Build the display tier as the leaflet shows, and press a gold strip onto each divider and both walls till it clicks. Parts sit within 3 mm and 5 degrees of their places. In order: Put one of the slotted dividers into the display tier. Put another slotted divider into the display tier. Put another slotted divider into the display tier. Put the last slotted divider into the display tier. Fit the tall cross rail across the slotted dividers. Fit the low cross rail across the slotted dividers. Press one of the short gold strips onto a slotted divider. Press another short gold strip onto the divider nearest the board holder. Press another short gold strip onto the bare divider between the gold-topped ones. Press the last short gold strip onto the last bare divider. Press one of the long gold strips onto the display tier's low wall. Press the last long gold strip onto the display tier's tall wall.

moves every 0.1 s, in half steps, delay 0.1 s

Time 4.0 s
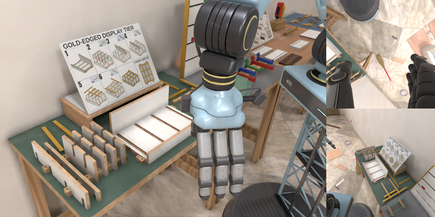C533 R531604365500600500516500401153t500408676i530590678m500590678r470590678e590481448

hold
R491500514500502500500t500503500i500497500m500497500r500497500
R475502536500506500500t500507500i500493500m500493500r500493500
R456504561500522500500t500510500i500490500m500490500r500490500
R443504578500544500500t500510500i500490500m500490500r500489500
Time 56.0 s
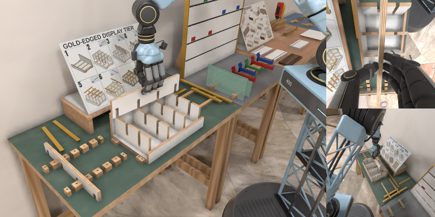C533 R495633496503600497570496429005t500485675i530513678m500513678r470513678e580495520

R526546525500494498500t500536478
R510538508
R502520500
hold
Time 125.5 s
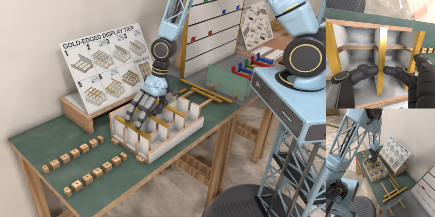C533 R496665488483597484434477428011t500483656i530596676m500517659r470595676e552492510

Rt500491501i500515492m500508501r500516492
Ri500517490r500520489
Rt500494501i500520487
Ri500515488r500514490
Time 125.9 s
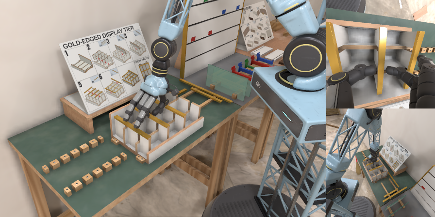C533 R496664488483597484434477428025t500476657i530607670m500524660r470607670e552491510

Ri500512491m500501500r500511491
R500496500i500507494r500509493
R500480500t500496501m500504500
R502460502500502500500t500493501m500507500r500503498
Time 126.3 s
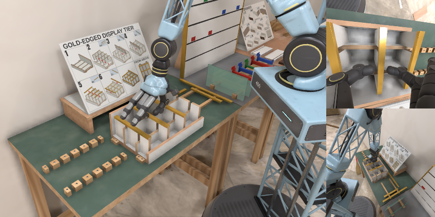C533 R496664488483597484434477428029t500473657i530624658m500525660r470622659e552491510

R514440519500508498500t500490502i500504496m500510502
R528436543499514496500t500488507i500505496m500511507
R546456572501528494500t500488512m500512512
R559484594501540494500t500488515i500504496m500510514
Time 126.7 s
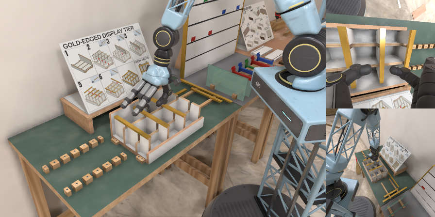C533 R498653492483597484430477432048t500464660i530621660m500535663r470625657e563483508

R564500601500548492500t500488512i500501499m500511511
R567502604500550492500t500491507
R567500602503552493500
R566498600503552493500
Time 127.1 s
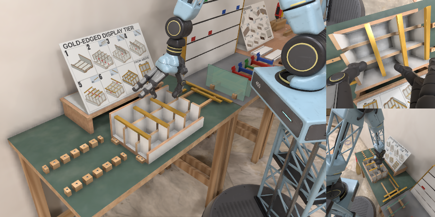C533 R511651513484598490411481459077t500449676i530625657m500549677r470625657e572480512

R566500600503550493500
R565500603503550495500
R565500603503552497500
R567500602503552497500
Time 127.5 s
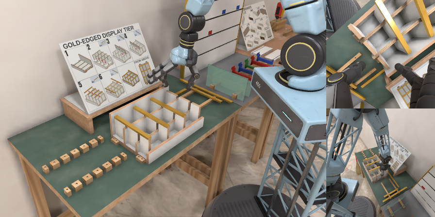C533 R525651535485599497401485495080t500447676i530625657m500550678r470625657e579478515

R567500602503552497500
R565500603504550499500
R564502601504550499500
R564508601504550501500
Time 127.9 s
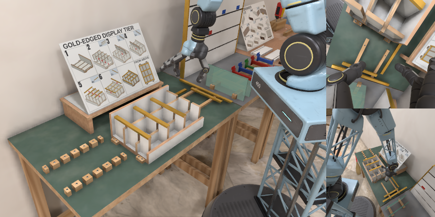C533 R539651557486599503406485532080t500447676i530625657m500550678r470625657e583478520

R559530594504548501500
R554554583504542501500
R536574556502528502500
R518580527502516502500
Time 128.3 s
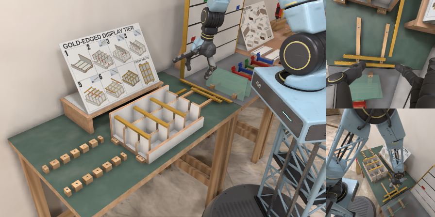C533 R552657578487599510423484562080t500447676i530625657m500550678r470625657e585483531

R506568507
R498546500
R500522498
hold
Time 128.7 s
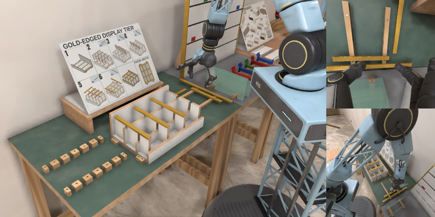C533 R554671582487599512428483567080t500447676i530625657m500550678r470625657e584493545

R498500498
hold
hold
hold
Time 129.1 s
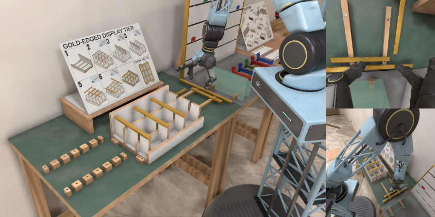C533 R554672581487598512428483567080t500447676i530625657m500550678r470625657e584494545

R498514502
R495528507
R497532507500502500500
R500524500
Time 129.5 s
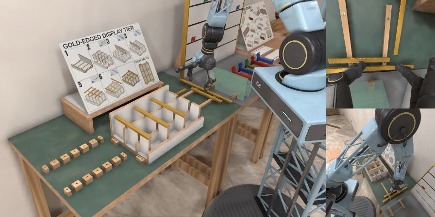C533 R554675582487598512428482567080t500447676i530625657m500550678r470625657e583496548

R502516498
R500510500
R500506500
R497506497
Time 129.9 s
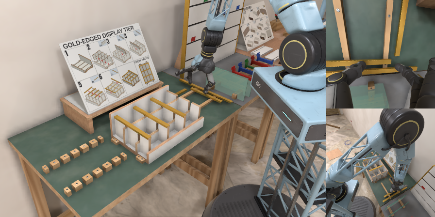C533 R554678582487599512429483568080t500448676i530625657m500550678r470625657e582499551

R487504486
R475504477
R466504473
R464504475
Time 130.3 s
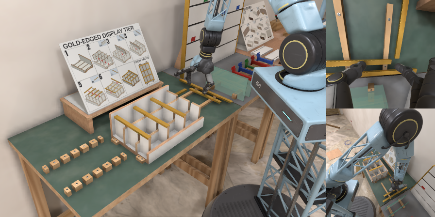C533 R551679580488599511428483568079t500448675i530625657m500550678r470625657e580499549

R468504486t500498501
R474504495
R484500499
R492496500
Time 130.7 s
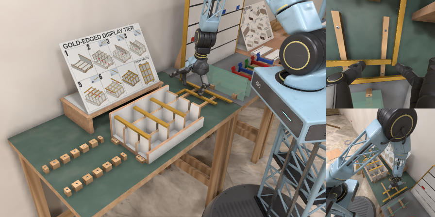C533 R546679577488599511428484567081t500446676i530625657m500550678r470625657e574499546

R498484500
R500474502t500501500
R500480500
hold
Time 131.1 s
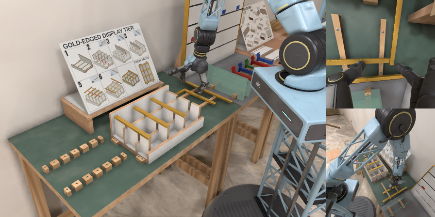C533 R545676577487598512428483568081t500446676i530625657m500550678r470625657e575497544

hold
hold
R500478500t500501499m500498500
R500456500t500505500m500495498
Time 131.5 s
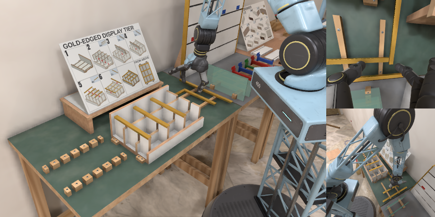C533 R544675577487598512429482568081t500446676i530625657m500550678r470625657e575496543

R502428500t500508495m500491493
R502408498500502500500t500511490m500489488
R500394498498514498500t500512485m500490485
R502394498496530499500t500511486m500490489e509440396
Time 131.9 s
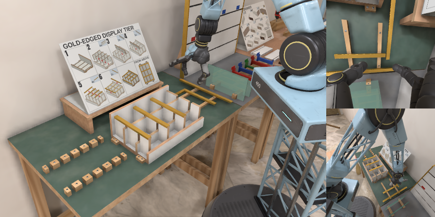C533 R545661577487598512429482568064t500454672i530624657m500540671r470625657e578486531

R500410498495544497500t500510490m500490494e510454414
R503432497495554497500m500490498e507468435
R505444497495558497500m500494499e500478441
R507446494497558497500t500502500m500495499e495480440
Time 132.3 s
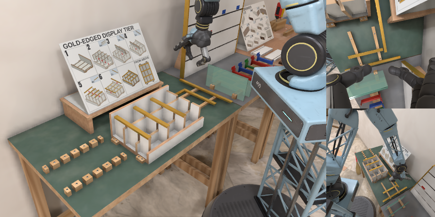C533 R545642576491599512452485586038t500467658i530624657m500528661r470625657e581476513

R508444490497558497500t500504502m500497500
R515450485497560497500t500507501
R524458477499562496500t500505499i500499501m500496498r500499501
R529492473501566496500t500501500i500500499m500499500r500500499
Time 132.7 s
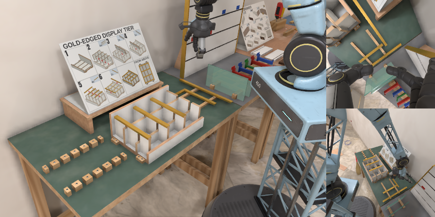C533 R548630574498599512493488599029t500471658i530624657m500524660r470625657e581472500

R529530473502570498500i500500499m500499500
R522562479503570497500t500503499i500497503m500493498r500498501
R516572486505570495500t500501500i500501499m500501500r500503497
R510586490503556497500t500502500m500502501
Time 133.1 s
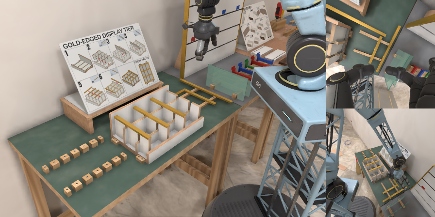C533 R554634569505599512542487590025t500473658i530624657m500521659r470620661e573474495

R507604492504538499500r500505496
R507616496502520500500i500505496r500505496
R505618497i500505496r500505496
R502608498
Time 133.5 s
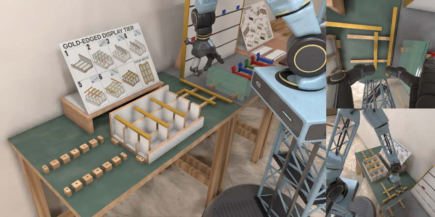C533 R555656567511599511567484573025t500475658i530620661m500523660r470622660e555487503

R502596500
R500572498
R500548498
R500522498
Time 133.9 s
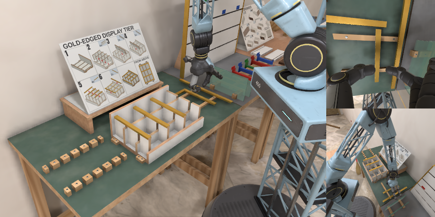C533 R556676567511599511567484572025t500475658i530625657m500523660r470623658e547500519

hold
R500500500
hold
hold
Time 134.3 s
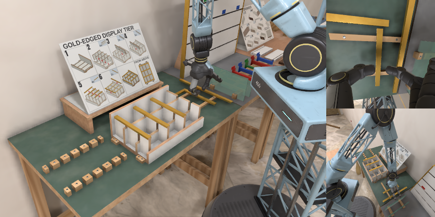C533 R556679567511599511567484573025t500475658i530625657m500523660r470623658e547501523

hold
R498520500502500498500
R496538499
R496540499
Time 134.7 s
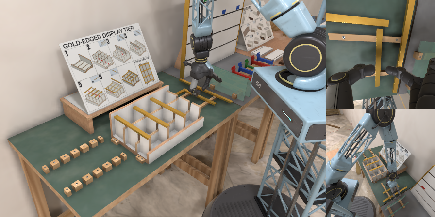C533 R556681567511599512567484573025t500475658i530625657m500523660r470623658e546503523

R500528500
R502514500
hold
hold
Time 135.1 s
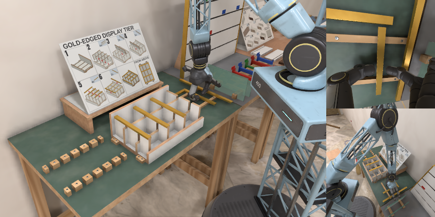C533 R555687567512599512567483572025t500475658i530625657m500523660r470623658e544508527

hold
Rt500503500m500496500
Rt500505500m500495500
Rm500495500
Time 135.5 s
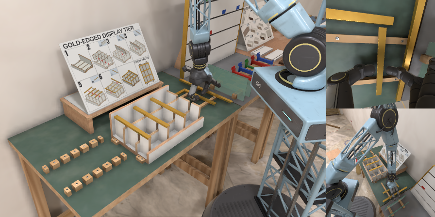C533 R555687567511599512567483572024t500475658i530625657m500522660r470623658e544508527

Rt500504500m500495500
Rt500503500m500495500
Rt500503500m500495500
Rt500503500m500495500
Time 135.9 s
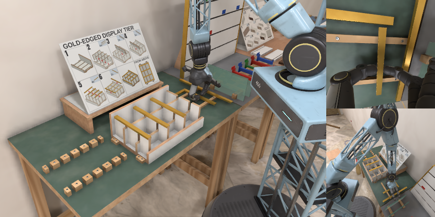C533 R555687567511599512567483572013t500480658i530625657m500516660r470623658e544508527

Rt500500499m500498499r500501499
Rt500501498i500497502m500495497r500499501
Ri500495504r500497502
Rt500504499i500493506m500495498r500496503
Rt500504499i500493506r500496503
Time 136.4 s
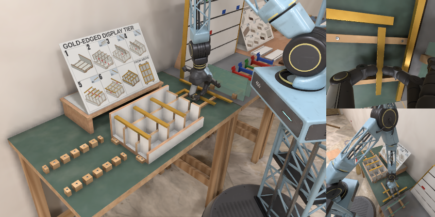C533 R555687567511599512567483572010t500480657i530621660m500513660r470620661e544508527

Ri500492506r500493505
Ri500495504r500493505
Ri500497502m500495498r500494504
Ri500497502r500496503
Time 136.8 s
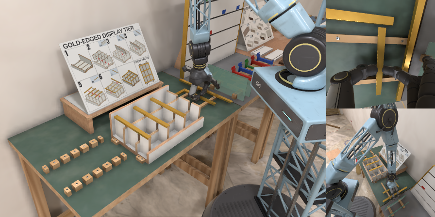C533 R555687567511599512567483572010t500481658i530614666m500514660r470613666e544508527

hold
R500490500
R500470500
R500442498502500500500
R499412496t500504498i500497502m500493497r500498501
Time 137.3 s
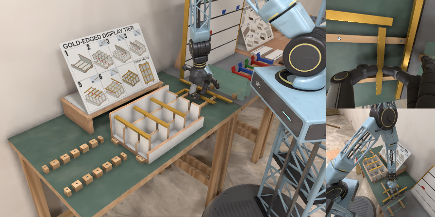C533 R555684567511599512567483573009t500481658i530611667m500513660r470611668e545506525

R494394489503500497500t500505498i500495503r500496502e516432394
R488388482505500495500i500495503m500492496r500495503e527430386
R479392470505500493500t500506497i500494503m500491495r500494504e536432388
R472402453505500493500t500507497i500494503m500490495r500493504e543438395
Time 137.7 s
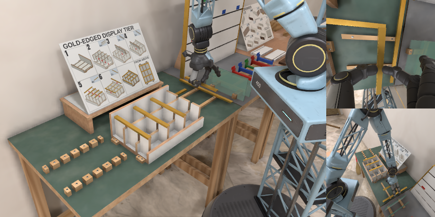C533 R554664565512598515567481572009t500481658i530607670m500513661r470607670e550491506

R464416436505502493500t500507496i500493504r500493503e547446404
R452440418507500492500i500493504r500495502e542460418
R443464404507500492500i500494503m500489494r500495502e531472434
R439484396505500493500e517484454
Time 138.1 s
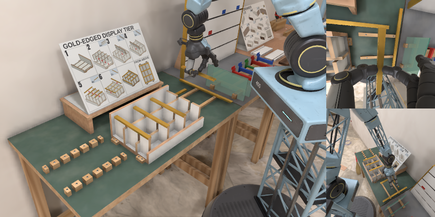C533 R547646552516597518566476571009t500481658i530600674m500513661r470599674e560479486

R440498398505500495500e499496457
R442516402505500495500i500498501r500498501e473512450
R449536413503500495500e452530449
R468562445501500496500e432546467
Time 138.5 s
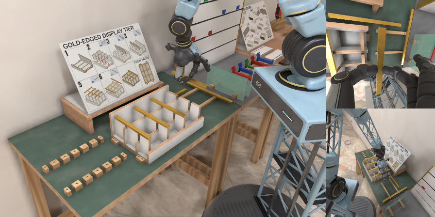C533 R535645530520595523565469570009t500481658i530596676m500513661r470596675e560478475

R488576480e425554491
R500566498500500500500e440544505
R500544502
R502518500
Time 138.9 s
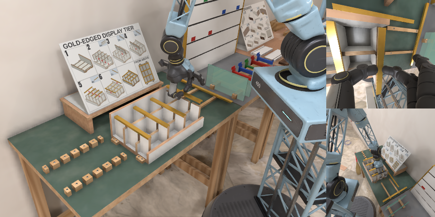C533 R530659523523594524564467569009t500481658i530595676m500513661r470595676e546488470

hold
R500500500
R500500500
hold
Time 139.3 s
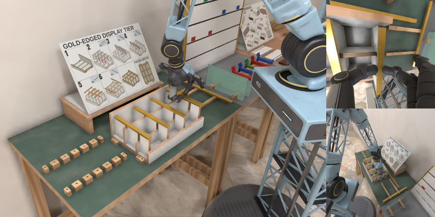C533 R531661523522594524564467569009t500481658i530595676m500513661r470595676e544490470

hold
hold
R495502503503500497500
R489506506507500492500
